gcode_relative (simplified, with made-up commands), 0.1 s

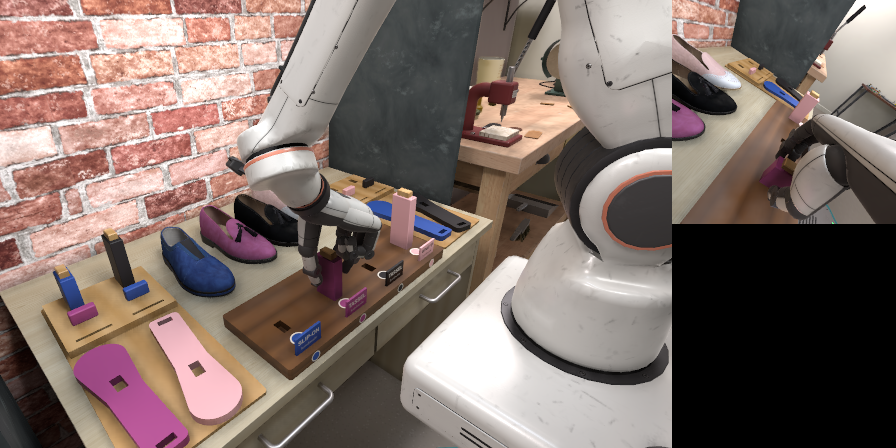R 441 26 81, 8 0 -100, 1 -100 0, 43, tips 21 34 177, 34 98 178, 9 98 178, -14 57 90, -31 56 80. Base. Camera 28 453 495, 60 -64 -48, -73 -68 0

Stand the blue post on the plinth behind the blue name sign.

G91 G1 X0.6 Y0.5 Z5.4 A0.0 B0.0 C0.0 S46.6
M100 (thumb) 0.0 -3.8 0.0
M100 (index) 0.0 4.1 0.0
M100 (middle) 0.0 3.9 0.0
M100 (ring) 0.0 0.0 1.2
